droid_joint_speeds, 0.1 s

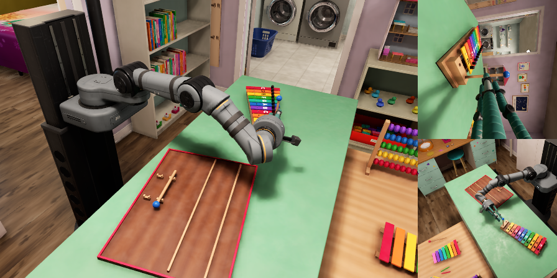R joints -8 19 75 47 30 121 67, 678 216 118, -10 98 -19, -60 9 79, 22. Torso joints 703. Base. Camera 875 -710 665, -36 73 -58, 89 46 2

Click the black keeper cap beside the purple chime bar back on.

[-0.11, 0.08, -0.50, 0.32, -0.27, -0.43, 0.04, 0.82, 0.004, 0.000, 0.000, 0.00]
